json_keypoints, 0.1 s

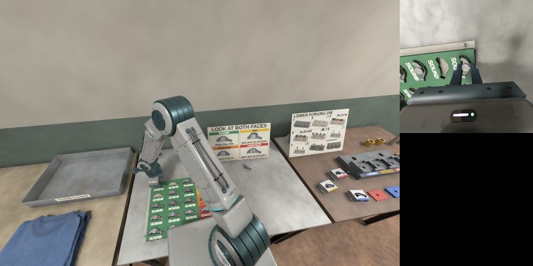R 434 268 28, 0 -1 -100, 99 -12 0, 19. Base. Camera 4 130 788, 71 -18 -68, -24 -97 0
{"arm": {"points": [434.6, 268.8, 148.1, 414.7, 270.3, 28.2, 453.9, 265.7, 28.1]}, "base": [0.0, 0.0, 0.000]}

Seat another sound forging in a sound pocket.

{"arm": {"points": [434.7, 268.9, 148.0, 403.4, 271.8, 28.0, 465.4, 264.5, 27.9]}}
